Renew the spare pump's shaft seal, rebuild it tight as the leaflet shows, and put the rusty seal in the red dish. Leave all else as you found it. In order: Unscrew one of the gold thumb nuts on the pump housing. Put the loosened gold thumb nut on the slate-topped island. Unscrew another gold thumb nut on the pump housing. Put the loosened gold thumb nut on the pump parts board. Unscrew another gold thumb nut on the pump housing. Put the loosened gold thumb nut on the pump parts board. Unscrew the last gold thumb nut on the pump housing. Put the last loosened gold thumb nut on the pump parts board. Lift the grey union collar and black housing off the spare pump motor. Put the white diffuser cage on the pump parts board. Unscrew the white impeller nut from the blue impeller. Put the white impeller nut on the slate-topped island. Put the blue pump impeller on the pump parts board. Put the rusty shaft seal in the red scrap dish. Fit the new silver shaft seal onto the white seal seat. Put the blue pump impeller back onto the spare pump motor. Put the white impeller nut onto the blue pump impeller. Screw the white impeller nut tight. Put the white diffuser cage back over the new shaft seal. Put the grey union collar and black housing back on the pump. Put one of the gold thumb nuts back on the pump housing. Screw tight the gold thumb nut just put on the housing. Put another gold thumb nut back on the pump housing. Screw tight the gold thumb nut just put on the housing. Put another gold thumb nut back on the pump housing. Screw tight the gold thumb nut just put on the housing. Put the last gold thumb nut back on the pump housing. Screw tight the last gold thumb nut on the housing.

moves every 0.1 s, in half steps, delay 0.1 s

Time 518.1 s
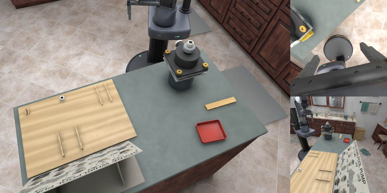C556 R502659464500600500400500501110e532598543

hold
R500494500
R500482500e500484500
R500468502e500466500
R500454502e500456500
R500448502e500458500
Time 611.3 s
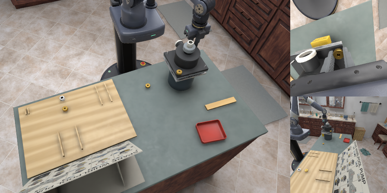C556 R565690454500600500586500552025e515581501

hold
hold
R498490500500500500510
R498490500500500500509
hold
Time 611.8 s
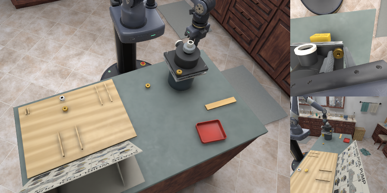C556 R565690454500600500582500557032e515581501

hold
R498502502500510500500
R498504502500550500500
R498504502500594500500
R498504502500616500500
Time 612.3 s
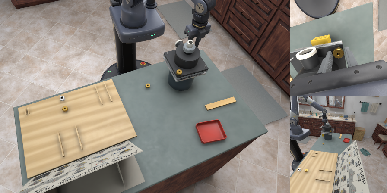C556 R565690454500600500594500534034e515581501

R498504502500620500500
R498502502500622500500
R498500502500618500500
R498500502500620500500
R498500500500620500500
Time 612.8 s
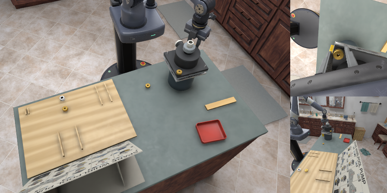C556 R565691455500600500564500423034e515581501

R498498500500622500500
R498498500500620500500
R498498502500622500500
R498498502500620500500
R498498502500620500500
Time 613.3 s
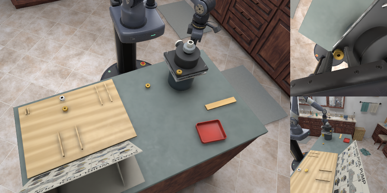C556 R565691455500600500468500405034e516581501

R498498500500620500500
R498500500498620500500
R496500499498620500500
R498498502500620498500
R498498502500622498500
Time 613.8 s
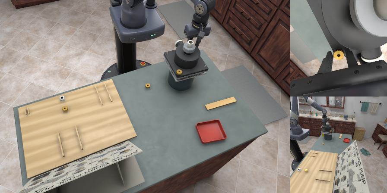C556 R565691454500600500401500488034e516581501

R498498500500618500500
R498498500500620500500
R498500502500622500500
R498500502500618500500
R498498500498618500500
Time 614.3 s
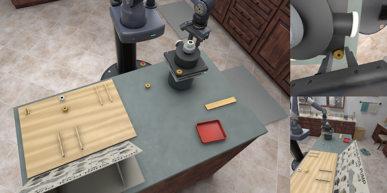C556 R565691455500600500456500590034e516581501

R498498500498618500500
R498498502500620498500
R498500502500612498466
R498500500500570500500
R498498500500524500500
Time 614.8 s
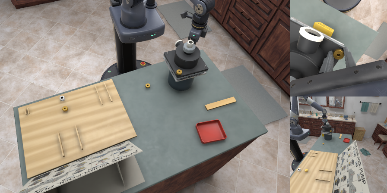C556 R565691455500600500547500588025e515581501

hold
R498498500500492500500
R498496500500450500500
R498494500500404500500
R498490500500384500500
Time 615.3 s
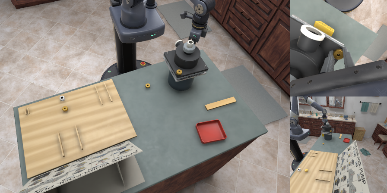C556 R565691455500600500517500599024e515581501

R498488500500382500500
R498488500500378500500
R498488500500380500500
R498490500500378498500
R498490500500380498500
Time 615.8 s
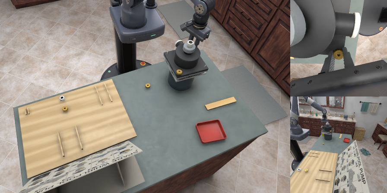C556 R565691455500600500425500566023e515581501

R498490500500382500500
R498490500500378500500
R498490500500380500500
R498490500500380500500
R498490500500378500500
